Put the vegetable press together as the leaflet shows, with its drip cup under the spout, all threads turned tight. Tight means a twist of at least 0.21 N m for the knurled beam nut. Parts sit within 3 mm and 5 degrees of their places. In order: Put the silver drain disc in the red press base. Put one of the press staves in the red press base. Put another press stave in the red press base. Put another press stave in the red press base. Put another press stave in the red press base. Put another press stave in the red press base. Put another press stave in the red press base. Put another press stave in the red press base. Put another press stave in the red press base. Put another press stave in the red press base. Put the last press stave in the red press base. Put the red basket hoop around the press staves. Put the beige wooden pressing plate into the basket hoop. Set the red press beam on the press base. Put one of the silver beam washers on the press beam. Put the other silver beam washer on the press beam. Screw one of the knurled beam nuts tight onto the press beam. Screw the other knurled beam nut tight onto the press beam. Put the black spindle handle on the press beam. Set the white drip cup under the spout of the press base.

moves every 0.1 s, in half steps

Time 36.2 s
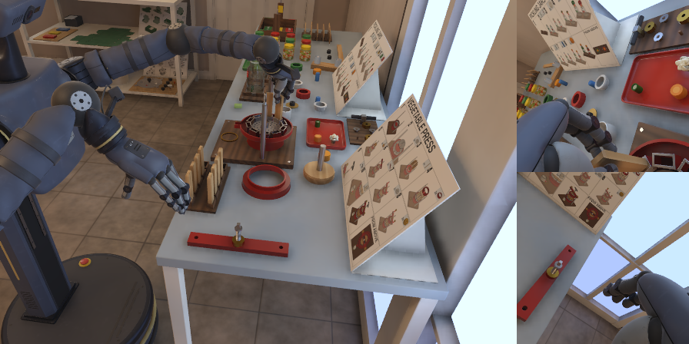C537 R456625391500600500599500486096t515488623i521606624m504606625r487607622l472604602e389613335 L525638531486597518430503429007t515464624i524442625m506442625r490457556l478459551e445598548

L500496500t500502500i500498500m500498500
L500480500t500503500i500496500m500497500e498484493
L496456499t500503500i500496500m500497500
L481430492501506498500t500503500i500498500m500497500r500501502l500501501
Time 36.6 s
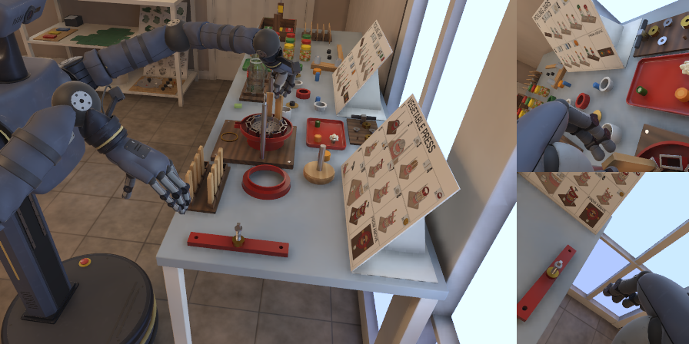C537 R456625391500600500599500486096t515488623i521606624m504606625r487607622l472604602e389613335 L524631531486597518430503429014t515467624i524438625m506439625r490457556l478459551e445595547

L461418482499514498500t500504500i500497500m500496500r500501504l500501503
L432434470495522496500r500502507l501502506
L409462455492532498500e459476567
L408490438492538498500r500500502l500500502e464488558
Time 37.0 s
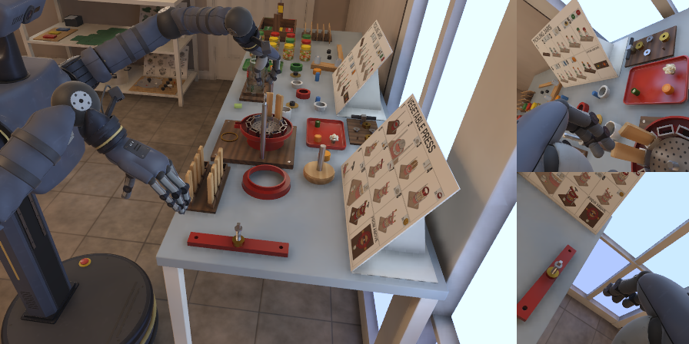C537 R456625391500600500599500486096t515488623i521606624m504606625r487607622l472604602e389613335 L509619523493598517417503444020t515471624i524436625m506436625r490459563l479461556e438589557

L417512421490540497500r500500502l500500502e478502541
L431528409490542499500r500500502e491512522
L441538404489542501500e502514509
L448544401489540501500r500500502l500500502e509514496
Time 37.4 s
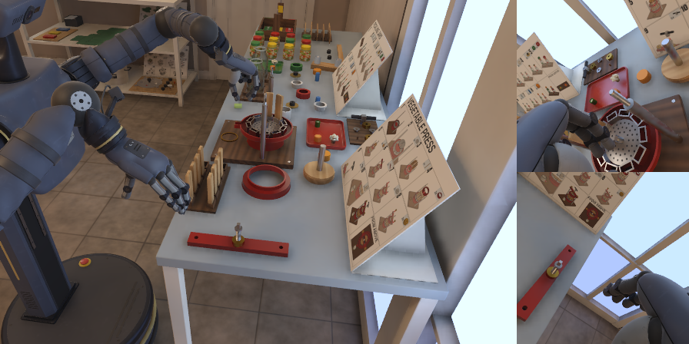C537 R456625391500600500599500486096t515488623i521606624m504606625r487607622l472604602e389613335 L494625503499599511404502473020t515471624i524436625m506435625r490459564l478461558e435590563

L452546401489538501500e514514489
L456548400489540501500
L458548400489540503500
L460548407489536503500l501500500
